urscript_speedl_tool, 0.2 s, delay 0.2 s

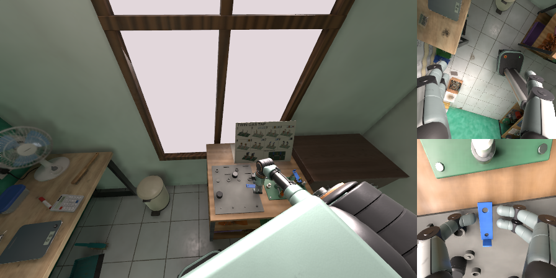R 298 854 400, 0 100 -2, -4 -2 -100, 31, tips 0 -25 130, 12 23 131, -12 24 131. L -553 341 26, 0 100 2, 90 -1 43, 126, tips 0 75 145, 12 -74 147, -12 -74 147. Base. Head -26 46. Camera 862, 0 72 70, 100 0 0

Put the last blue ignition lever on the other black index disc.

speedl(in_tool([0.000, 0.000, 0.000, 0.00, 0.00, 0.00]), a=5) # right
rq_move(203) # right
set_thumb([0.000, 0.018, -0.002]) # right
set_index([0.000, -0.020, 0.000]) # right
set_middle([0.000, -0.018, 0.001]) # right
speedl(in_tool([0.000, 0.000, 0.000, 0.00, 0.00, 0.00]), a=5) # left
rq_move(0) # left
set_thumb([0.000, 0.000, 0.000]) # left
set_index([0.000, 0.000, 0.000]) # left
set_middle([0.000, 0.000, 0.000]) # left
set_base([0.000, 0.000, 0.00])
set_head([0.00, 0.00])
